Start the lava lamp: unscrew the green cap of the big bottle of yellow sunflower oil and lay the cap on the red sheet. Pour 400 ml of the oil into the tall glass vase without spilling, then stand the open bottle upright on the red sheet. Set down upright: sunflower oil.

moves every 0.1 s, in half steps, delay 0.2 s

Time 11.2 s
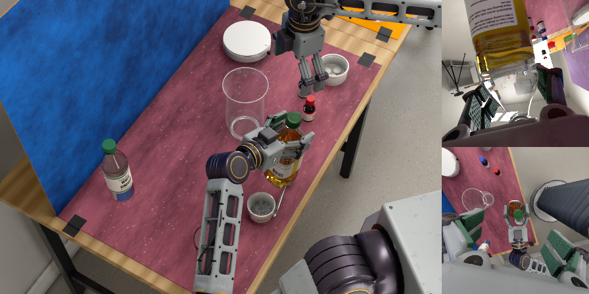C556 R537773484500600500540500409112e632710449 L537828484567534566430500571076e492837350

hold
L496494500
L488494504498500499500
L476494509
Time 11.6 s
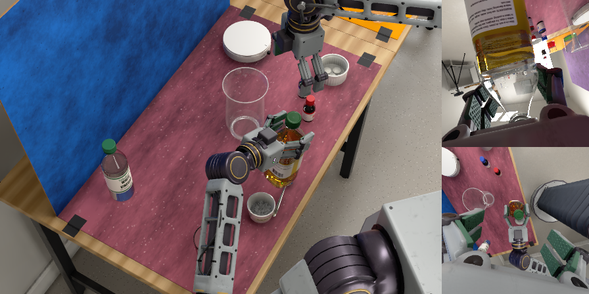C556 R537773484500600500541500409112e632710449 L537828484567534566430500571076e492837350

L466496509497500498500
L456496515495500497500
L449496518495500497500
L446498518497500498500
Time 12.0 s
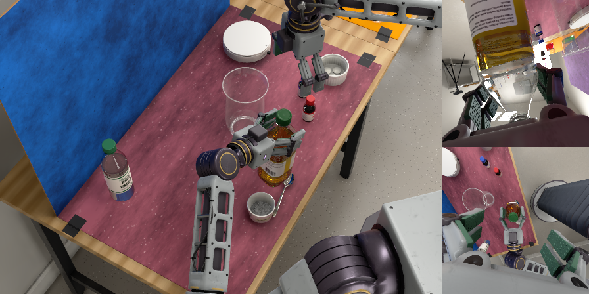C556 R537773484500600500541500409112e632710449 L531829486568534565430504571076e492837352

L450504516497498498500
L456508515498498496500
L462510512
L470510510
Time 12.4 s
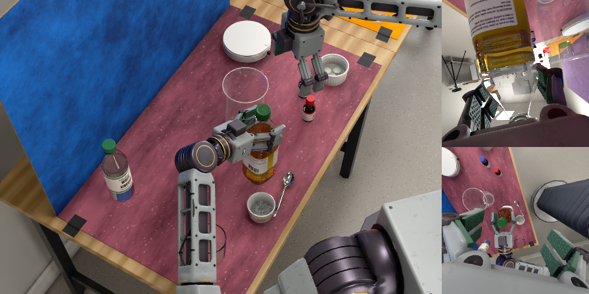C556 R537773484500600500541500409112e632710449 L519831490569534564430508571076e490836356

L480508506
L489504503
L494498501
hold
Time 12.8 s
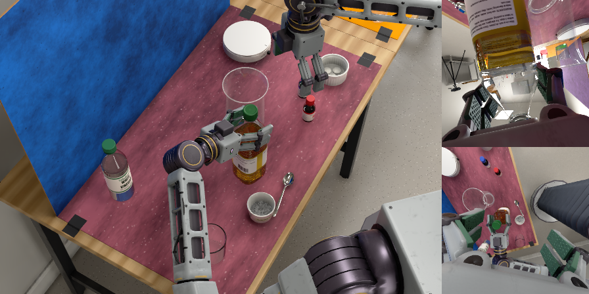C556 R537773484500600500541500409112e632710449 L513834492569533564430509571076e490836358

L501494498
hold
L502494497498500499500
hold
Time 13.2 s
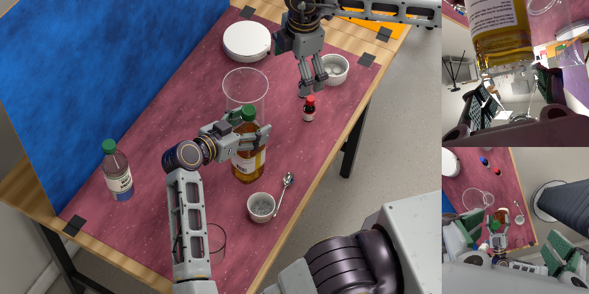C556 R537773484500600500541500409112e633710449 L512834493569533564430509571076e490836359

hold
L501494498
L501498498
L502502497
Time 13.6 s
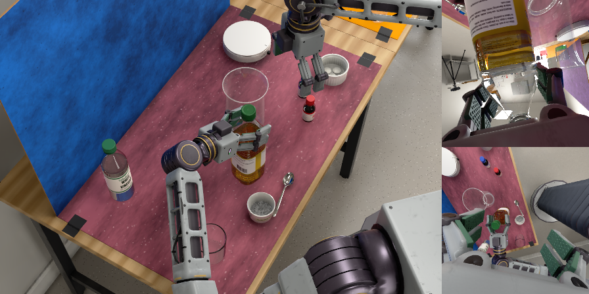C556 R537773484500600500541500409112e632710449 L512834493569533564430510571076e489836359

L502504497
L502504497
L503504499
L503504499
